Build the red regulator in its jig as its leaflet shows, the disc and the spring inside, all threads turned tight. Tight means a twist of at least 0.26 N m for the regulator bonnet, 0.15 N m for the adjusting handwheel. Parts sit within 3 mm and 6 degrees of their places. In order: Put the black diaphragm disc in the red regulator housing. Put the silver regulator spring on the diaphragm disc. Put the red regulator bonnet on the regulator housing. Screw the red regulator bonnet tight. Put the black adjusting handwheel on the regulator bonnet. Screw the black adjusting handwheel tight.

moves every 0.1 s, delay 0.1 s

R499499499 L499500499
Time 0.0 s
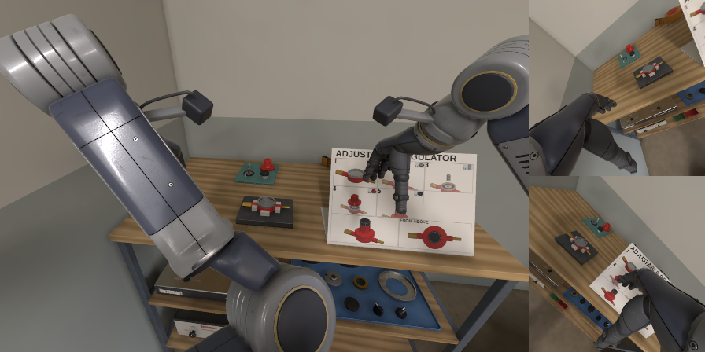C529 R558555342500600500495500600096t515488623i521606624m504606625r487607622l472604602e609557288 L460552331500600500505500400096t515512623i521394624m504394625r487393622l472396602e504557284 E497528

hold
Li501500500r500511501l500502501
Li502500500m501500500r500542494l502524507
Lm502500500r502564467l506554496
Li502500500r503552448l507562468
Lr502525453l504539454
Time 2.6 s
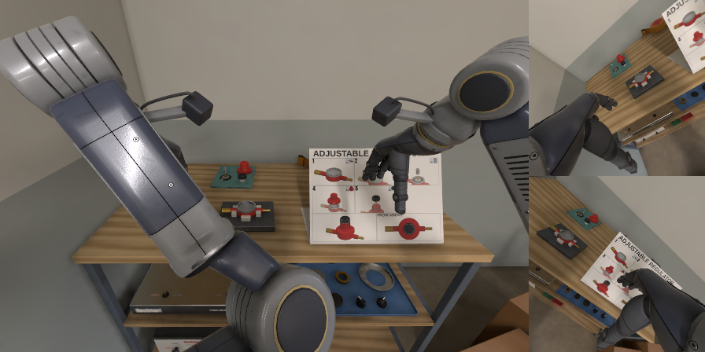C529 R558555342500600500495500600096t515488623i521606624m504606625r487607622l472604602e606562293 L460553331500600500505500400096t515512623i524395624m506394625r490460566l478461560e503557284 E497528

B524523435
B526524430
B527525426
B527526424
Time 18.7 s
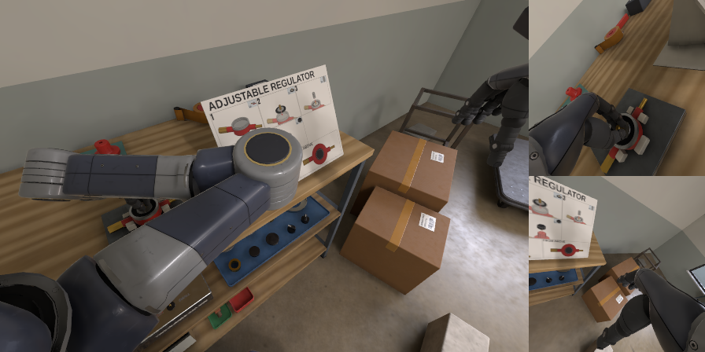C545 R586549325500600500521500598096t515488623i521606624m504606625r487607622l472604602e620556266 L425605335500600500517500401003t516463625i524447625m506443626r490458558l479459552e501551307 E512544

Lt500504500i500495500m500496500
Lt500511499i500487500m500488499r500502503l500502502
Lt500512499i500486500r500503504l501503503
Lt500510500r500501506l500501505
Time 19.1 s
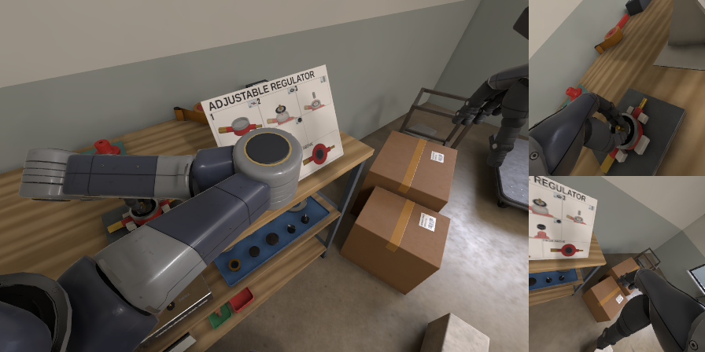C545 R586549325500600500521500598096t515488623i521606624m504606625r487607622l472604602e620556266 L425605335500600500517500401023t515472624i524435625m506432625r490460560l479461554e501551307 E512544

Lm500497500l500500504
Lr500499503
Lr500500502l500500502
L499498499r500500502l500500502
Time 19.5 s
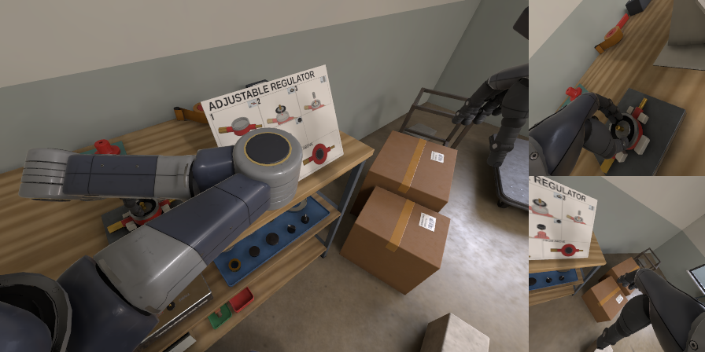C545 R586549325500600500521500598096t515488623i521606624m504606625r487607622l472604602e620556266 L425605335500600500517500401032t515477625i523430625m506430625r490460564l479461558e501551307 E512544

L498490500500497500500
L494483502500494500500
L481483511500491500500
L466485520500489500500e478493517
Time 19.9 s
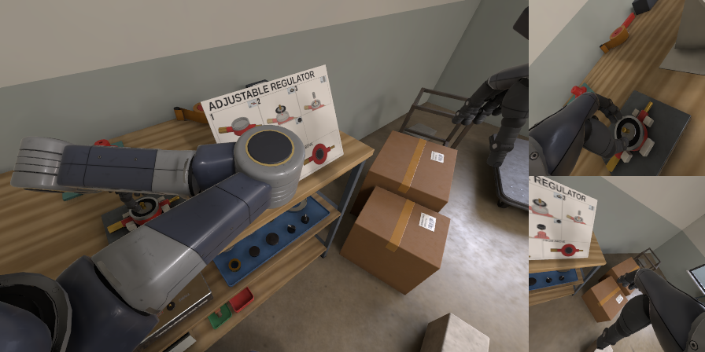C545 R586549325500600500521500598096t515488623i521606624m504606625r487607622l472604602e619556266 L421599337500600500525500403032t515477625i523430625m506430625r490459566l478461559e499550309 E512544

L457489525500488500500e470493521
L454492527500488500500
L454494527500488500500
L455496527501488500500
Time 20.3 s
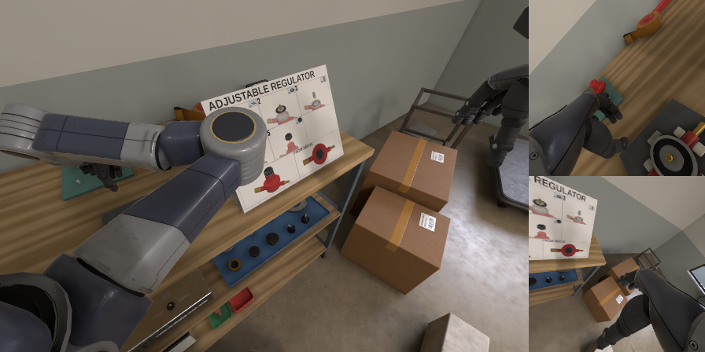C545 R586549325500600500521500598096t515488623i521606624m504606625r487607622l472604602e620556266 L402595349500600499542499409032t515477625i523430625m506430625r490459566l478461559e485549318 E512544

L455498527501488500500e467503515
L455499528501488501500e466504513
L454499528501488501500e463507512
L454500527500487500500e462508510
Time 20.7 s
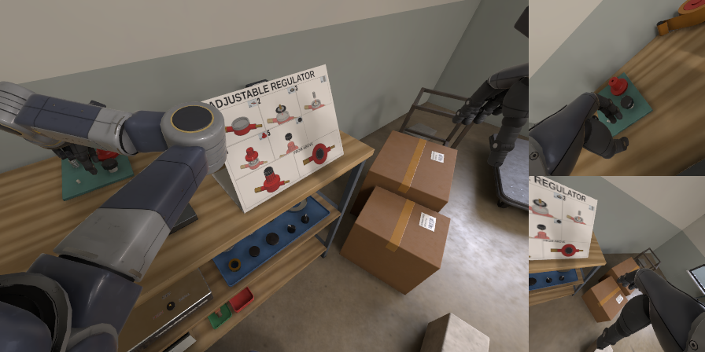C545 R586549325500600500521500598096t515488623i521606624m504606625r487607622l472604602e620556266 L382594362500600500558500419032t515477625i523430625m506430625r490459566l478461559e468550324 E512544

L455501528500487500500e459510508
L455502528501488501500e459510505
L455504527501488501500e456510502
L456505527501488501500e452510499
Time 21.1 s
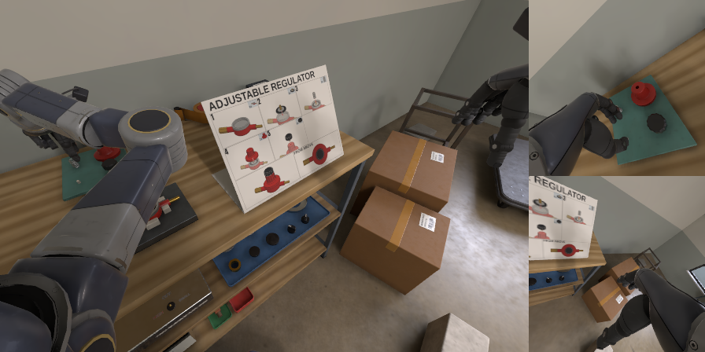C545 R586549325500600500521500598096t515488623i521606624m504606625r487607622l472604602e620556266 L361595374501600499573499431032t515477625i523430625m506430625r490459566l478461559e449554326 E512544

L461507524501488501500
L468509519501488500500
L481513512501490500500
L493514505501493500500
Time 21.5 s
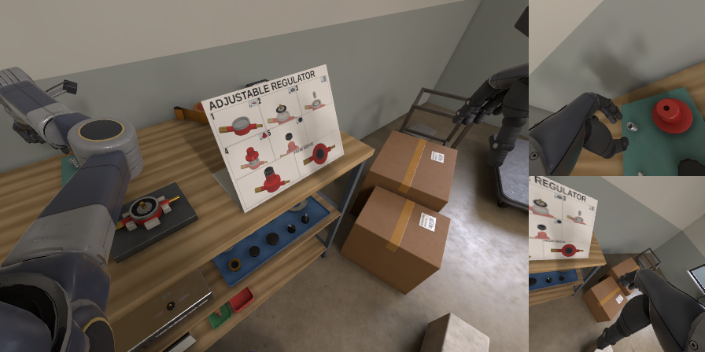C545 R586549325500600500521500598096t515488623i521606624m504606625r487607622l472604602e620555266 L348599383501600500583499445032t515477625i523430625m506430625r490459566l478461559e432558324 E512544

L499508501
hold
hold
hold
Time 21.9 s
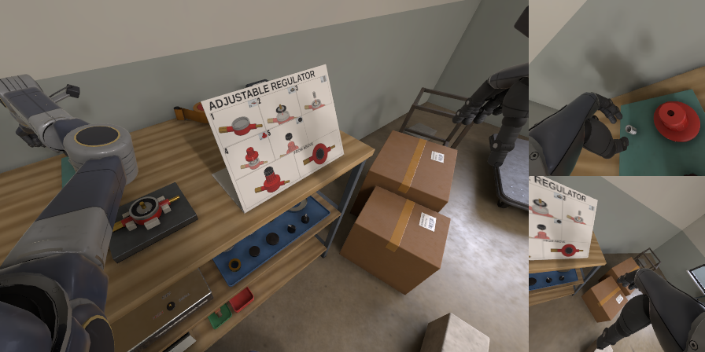C545 R586549325500600500521500598096t515488623i521606624m504606625r487607622l472604602e620555266 L347601384500600500585500447032t515477625i523430625m506430625r490459566l478461559e431559324 E512544

hold
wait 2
L502499499
hold
hold
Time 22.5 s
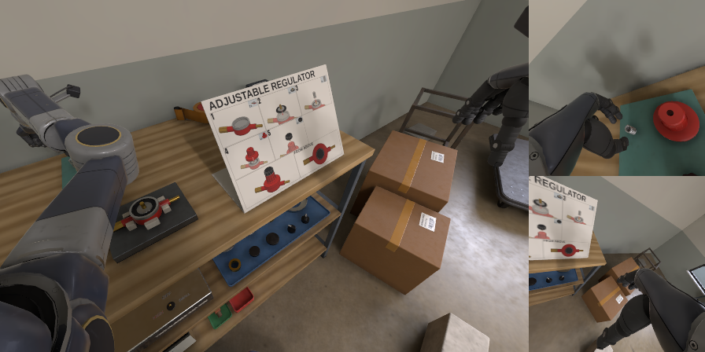C545 R586549325500600500521500598096t515488623i521606624m504606625r487607622l472604602e620555266 L347601384501600500585500447032t515477625i523430625m506430625r490459566l478461559e431559324 E512544

hold
L499508501
L497517503
L497521502
L499520500
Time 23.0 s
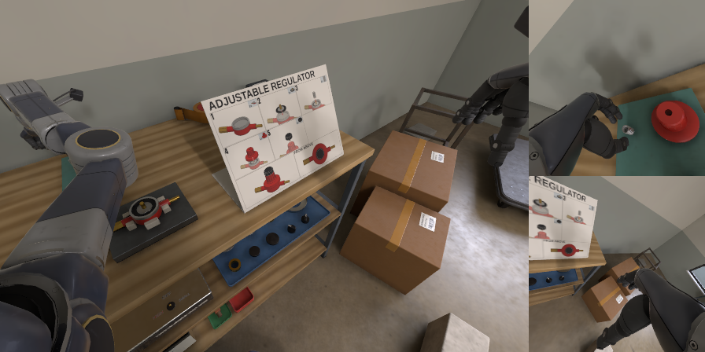C545 R586549325500600500521500598096t515488623i521606624m504606625r487607622l472604602e620555266 L346606385501600500585499447032t515477625i523430625m506430625r490459566l478461559e429562323 E512544

L501516499
L501511499
L501505498
hold
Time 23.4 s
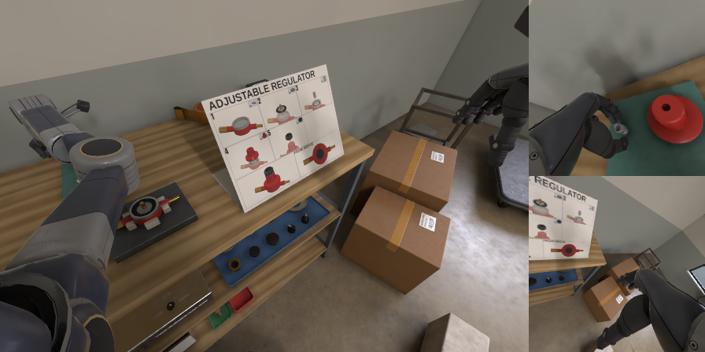C545 R586549325500600500521500598096t515488623i521606624m504606625r487607622l472604602e620555266 L346613385501600500585500447032t515477625i523430625m506430625r490459566l478461559e430566323 E512544

hold
hold
Lt500494499i500507500m500508500
Lt500494499i500510500m500510500
Lt500495500i500506500m500505500
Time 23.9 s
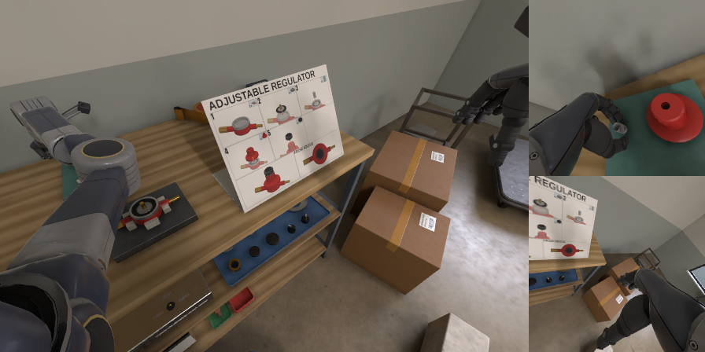C545 R586549325500600500521500598096t515488623i521606624m504606625r487607622l472604602e620555266 L346613385501600500585500447023t515473624i524435625m506436625r490459566l478461559e430566323 E512544

Lt500497500i500504500m500504500
Lt500498500i500502500
Lt500496500
hold
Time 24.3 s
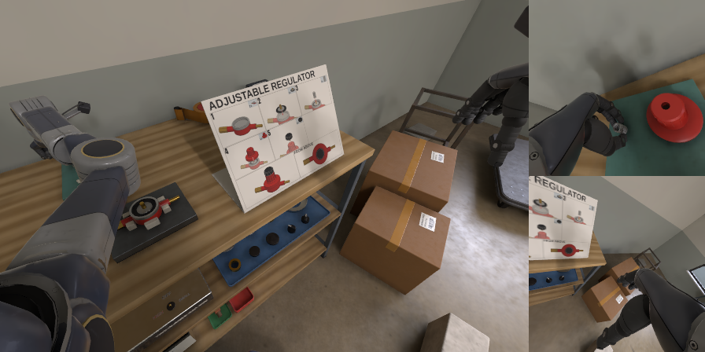C545 R586549325500600500521500598096t515488623i521606624m504606625r487607622l472604602e620555266 L346613385501600500585500447016t515470624i523439625m506439625r490459566l478461559e430566323 E512544

Lt500499500m500501500
Lt500496499i500503499m500503499r500500499l500500499
Lt500494498i500504499m500504498r500500497l501500497
hold
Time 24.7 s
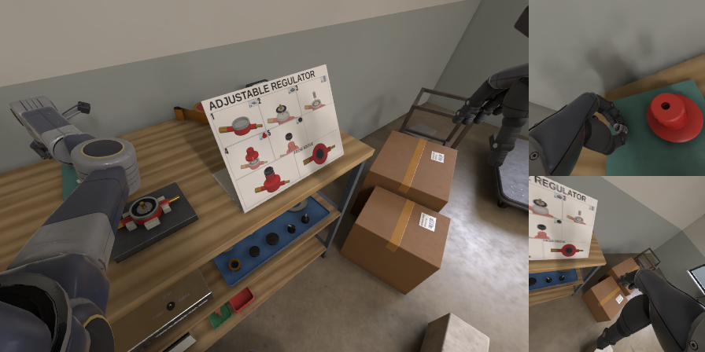C545 R586549325500600500521500598096t515488623i521606624m504606625r487607622l472604602e620555266 L346613385501600500585500447012t516468624i524441625m506441625r490459565l479461558e430566323 E512544

Lm500503499r500500497
L501495499r500500497l500500498
L501489499l500500498e501492500
L504482496r500500497l500500498
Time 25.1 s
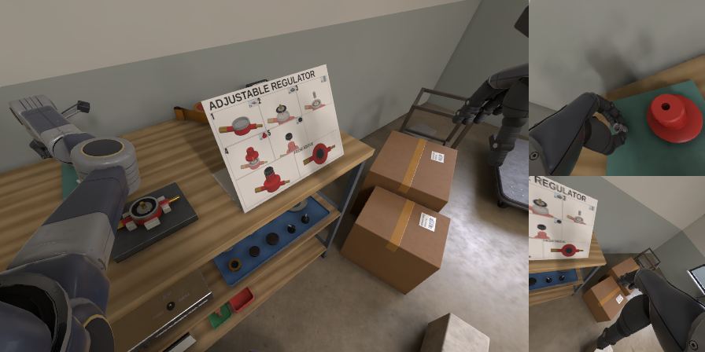C545 R586549325500600500521500598096t515488623i521606624m504606625r487607622l472604602e620556266 L346611385500600500585500447011t516467624i524441625m507441625r491460561l479461555e430564323 E512544

L511476492r500500497l500499498
L521474486500501501500
L533477479500503501500
L541481474500503500500r499499499l500499499e552491506
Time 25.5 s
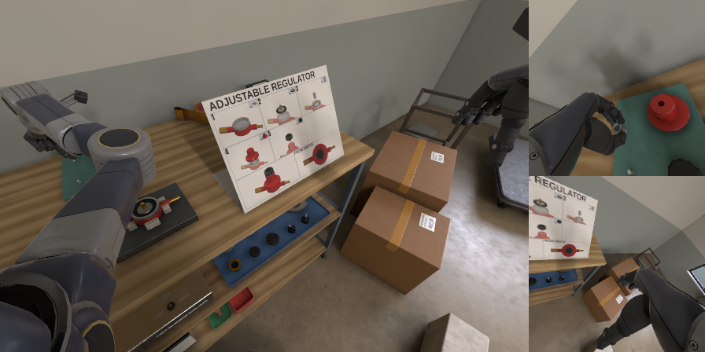C545 R586549325500600500521500598096t515488623i521606624m504606625r487607622l472604602e620556266 L355601379499600501584501445011t516467624i524441625m507441625r491460558l479460553e444561326 E512544

L544486471499503499500e551490501
L544490470499503499500e549494497
L543492471499503500500e549496493
L543493471499504500500
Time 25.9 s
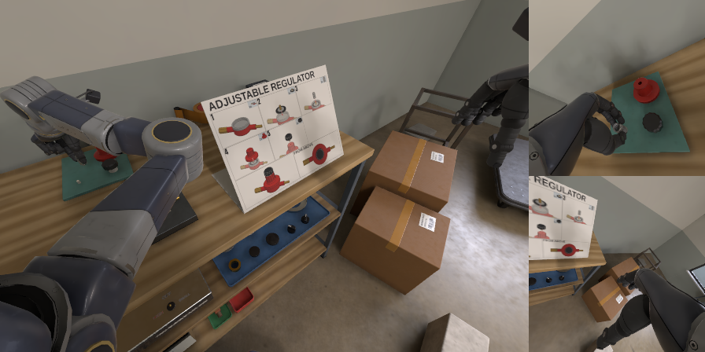C545 R586549325500600500521500598096t515488623i521606624m504606625r487607622l472604602e620556266 L375596367500600501581501442011t516467624i524441625m507441625r490459558l478459553e467557325 E512544

L544494471499504499500
L544496471500503499500e543498484
L544497471500503500500e544498480
L544497471499503500500
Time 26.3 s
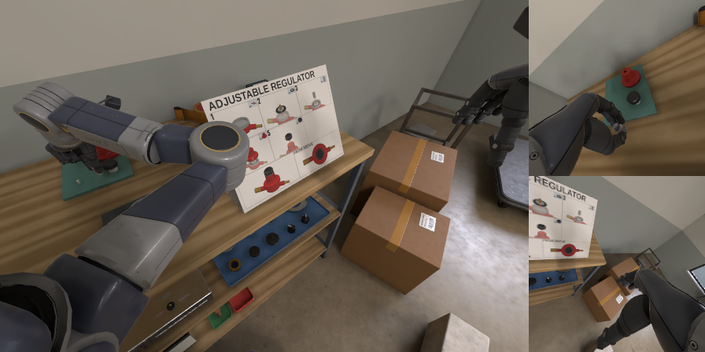C545 R586549325500600500521500598096t515488623i521606624m504606625r487607622l472604602e620555266 L394594355500600501578501437011t516467624i524441625m507441625r490459558l478459553e487556318 E512544

L544498471499503499500
L542500472499503499500e537503472
L538500475499503500500e535503470
L531500479499503500500
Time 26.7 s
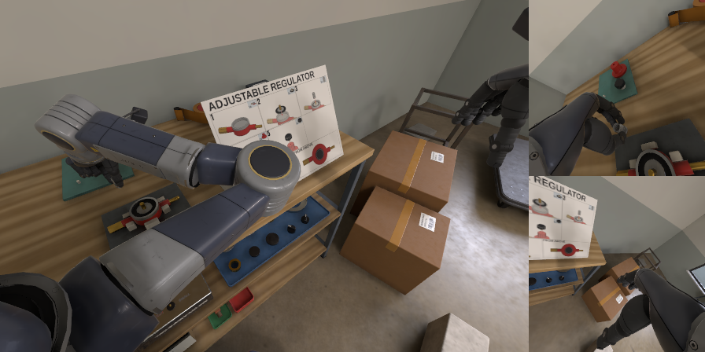C545 R586549325500600500521500598096t515488623i521606624m504606625r487607622l472604602e620556266 L413594343500600500575501434011t516467624i524441625m507441625r490459558l478459553e504558305 E512544

L523501484
L513502490500501499500
L505501496
hold
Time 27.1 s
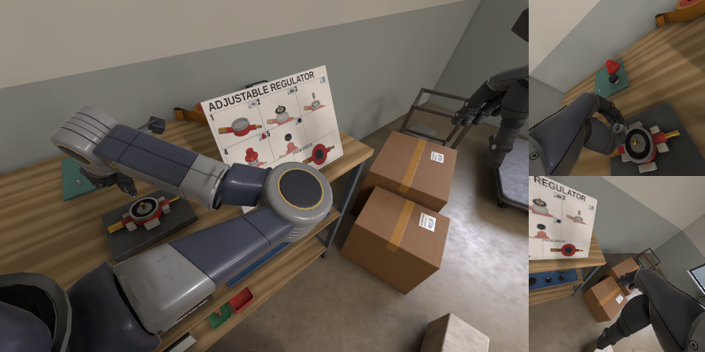C545 R586549325500600500521500598096t515488623i521606624m504606625r487607622l472604602e620556266 L420595338500600501574500432011t516467624i524441625m507441625r490459558l478459553e510560299 E512544

hold
L498500499
L502501497
L507502493
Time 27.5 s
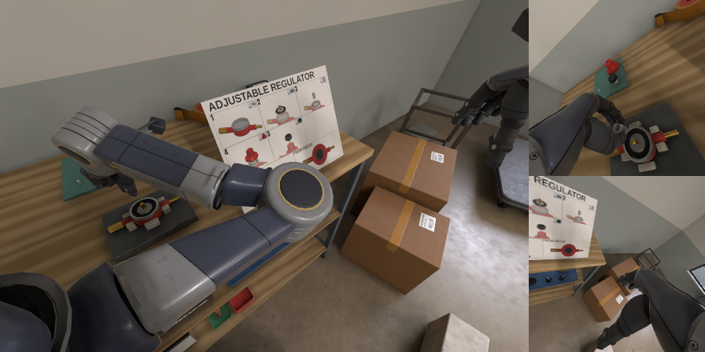C545 R586549325500600500521500598096t515488623i521606624m504606625r487607622l472604602e620556266 L421595338500600500574500432011t516467624i524441625m507441625r490459558l478459553e510560298 E512544

L509504492
L508507493
L505509495
L502511498
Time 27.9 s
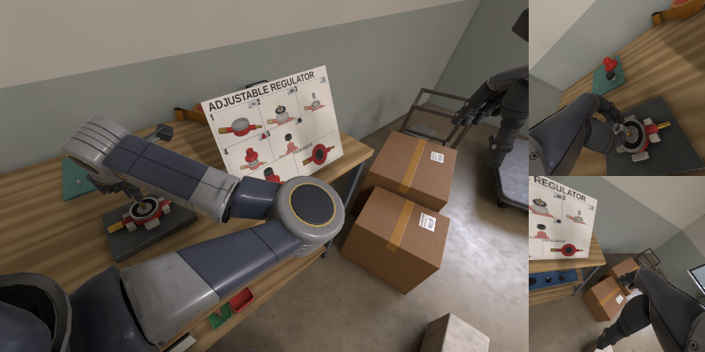C545 R586549325500600500521500598096t515488623i521606624m504606625r487607622l472604602e620556266 L424598335500600500574500432011t516467624i524441625m507441625r490459558l478459553e513563294 E512544

L499511499e501502498
L499509499e500503499
L499507499e500503499
L499505499e501504499
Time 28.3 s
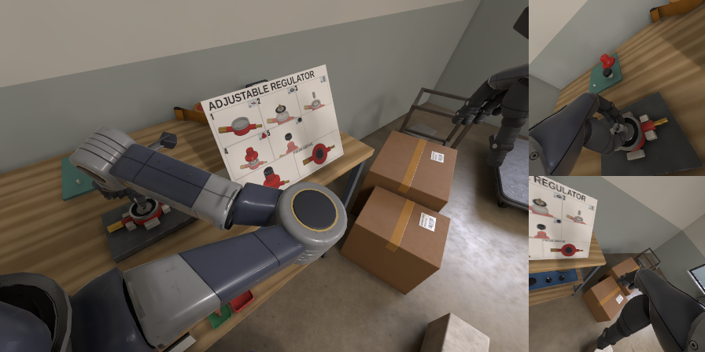C545 R586549325500600500521500598096t515488623i521606624m504606625r487607622l472604602e620556266 L425602335500600500574500432011t516467624i524441625m507441625r490459558l478459553e514565293 E512544

L499504499t501495499i499503499r500499499e501502499
Le500502500
hold
hold
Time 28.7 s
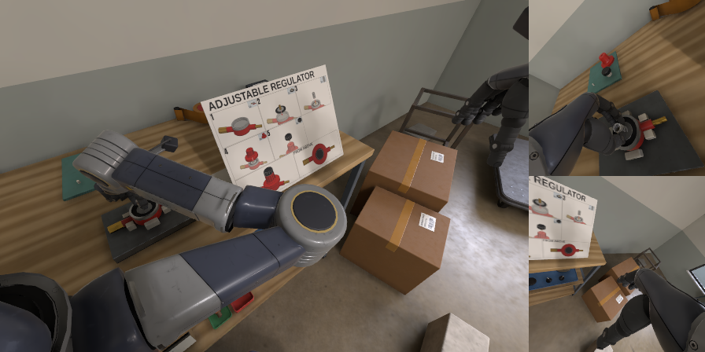C545 R586549325500600500521500598096t515488623i521606624m504606625r487607622l472604602e620556266 L425603335500600500574500432011t516468624i524441625m507441625r490458557l478459552e514565293 E512544

hold
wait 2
L498500500
hold
hold
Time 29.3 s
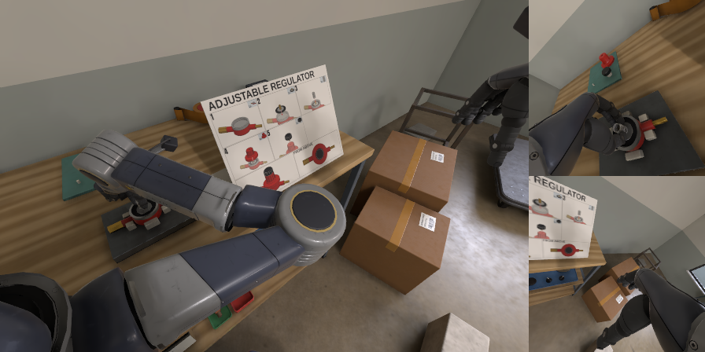C545 R586549325500600500521500598096t515488623i521606624m504606625r487607622l472604602e620556266 L424603335500600500574500432011t516468624i524441625m507441625r490458557l478459552e514565293 E512544

hold
Lt500498500i500502500m500501500
Lt500499500i500501500m500501500
Lt500501500i500498500m500498500
Lt500503500i500497500m500497500
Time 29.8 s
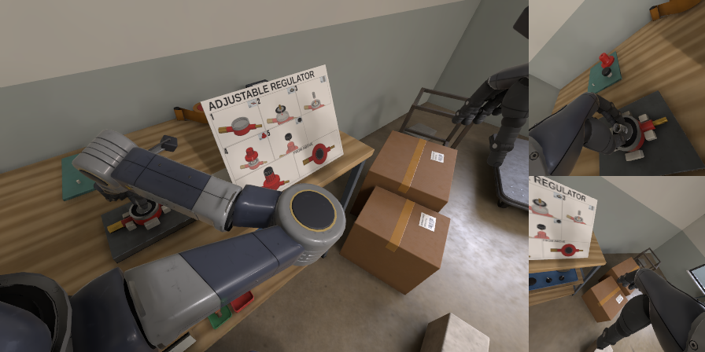C545 R586549325500600500521500598096t515488623i521606624m504606625r487607622l472604602e620556266 L424603335500600500574500432013t516469624i524441625m507441625r490458557l478459552e514565293 E512544

Lt500504500i500495500m500496500
Lt500508500i500491500m500491500r500500502l500500502
Lt500516500i500483500m500483500
Lt499515500i500483500m500483500r500502506l501503503
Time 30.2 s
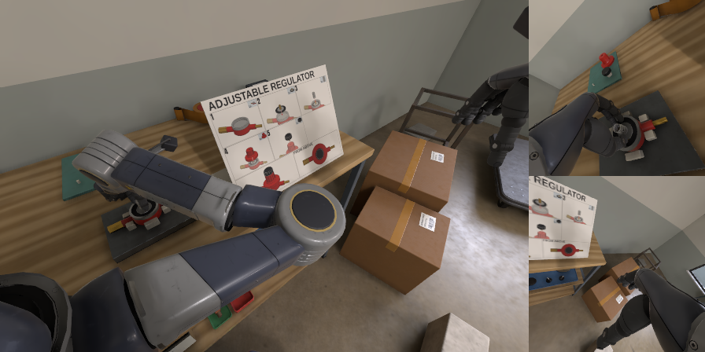C545 R586549325500600500521500598096t515488623i521606624m504606625r487607622l472604602e620556266 L424603335500600500574500432031t516477624i524431625m507431625r490458559l478459554e514565293 E512544

Lr500500504l501502503
Lr500500504l500500503
Lr500500502l500500503
Lr500500502
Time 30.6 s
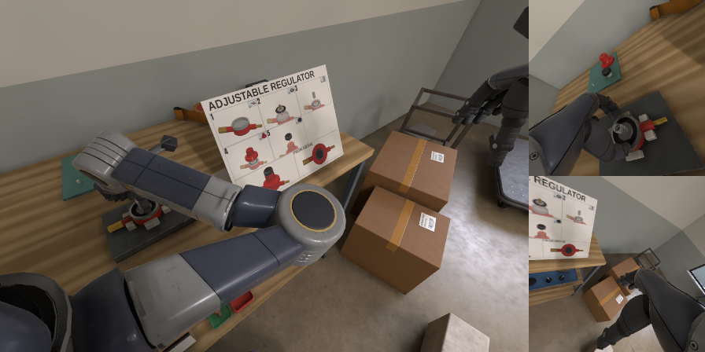C545 R586549325500600500521500598096t515488623i521606624m504606625r487607622l472604602e620556266 L424603335500600500574500432053t515488624i524419625m507419625r490459564l478460558e514565293 E512544

Ll501501502
Lr500500502
hold
Lr500501501
L499494499
L499486499
L492481506500501500500
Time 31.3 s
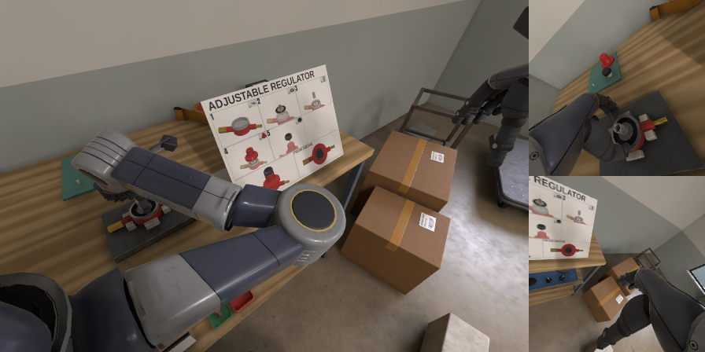C545 R586549325500600500521500598096t515488623i521606624m504606625r487607622l472604602e620556266 L424601335500600500574500432053t515488624i524419625m507419625r490460566l479461559e513564294 E512544

L481479519
L471483530500502500500e473482533
L465489535500503500500
L463493537500503500500
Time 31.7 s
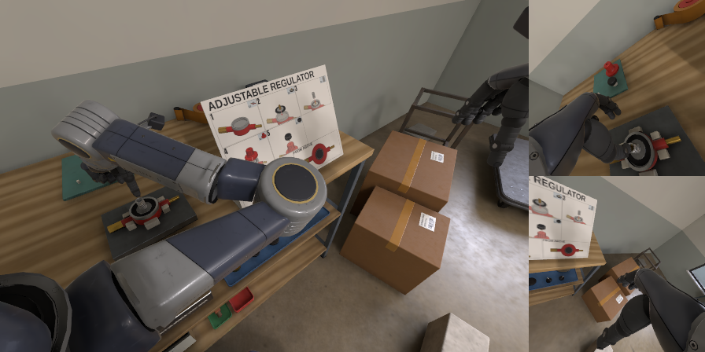C545 R586549326500600500521500598096t515488623i521606624m504606625r487607622l472604602e620556266 L415593345500600500572500430053t515488624i524419625m507419625r490460566l479461559e502557307 E512544

L463495538500503500500
L463497539501503500500e458494527
L464499538501503500500e458495523
L464499538501504500500e457498520
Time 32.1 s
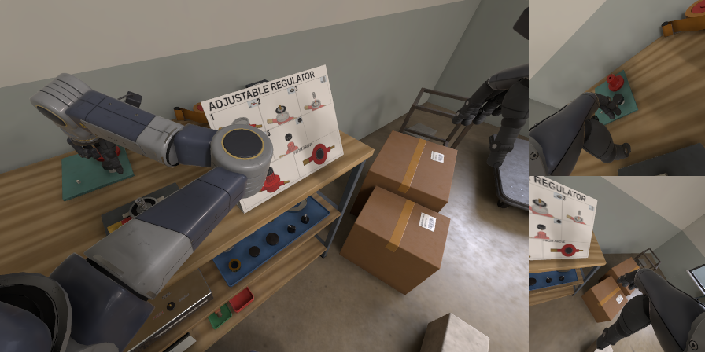C545 R586549325500600500521500598096t515488623i521606624m504606625r487607622l472604602e620556266 L399591363500600499568499427053t515488624i524419625m507419625r490460566l479461559e483554319 E512544

L464500539501504500500e455498517
L463501539501503500500e455499513
L464502539501503501500e451501511
L464503539501503500500e447502507
